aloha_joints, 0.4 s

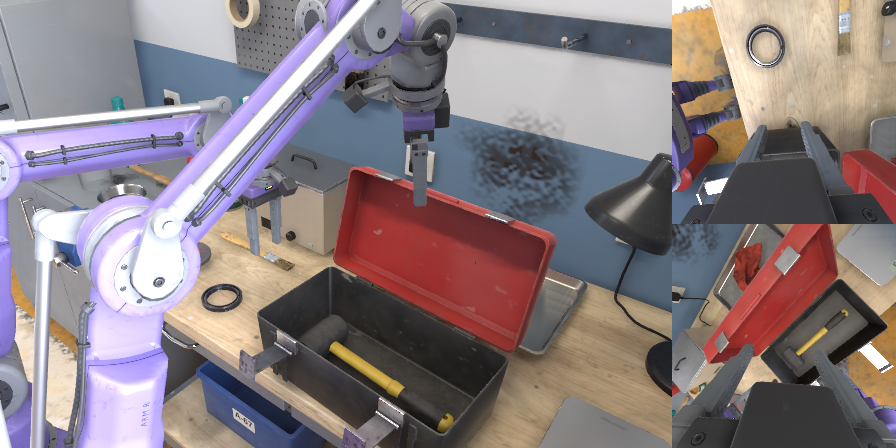R joints 17 10 47 13 67 35, 469 -266 418, 32 9 -94, -77 -56 -31, 80. L joints -17 9 88 -2 84 103, 443 41 191, 0 0 -100, 100 -6 0, 44. Torso joints 302. Camera -179 -621 767, 68 53 -51, 62 -79 0
[-0.293, 0.150, 1.544, -0.031, 1.458, 1.803, 0.55, 0.289, 0.168, 0.823, 0.228, 1.178, 0.618, 1.00, 0.302]

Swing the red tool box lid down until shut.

[-0.158, 0.118, 1.539, -0.021, 1.455, 1.669, 0.55, 0.219, 0.219, 0.896, 0.195, 1.061, 0.977, 1.00, 0.302]
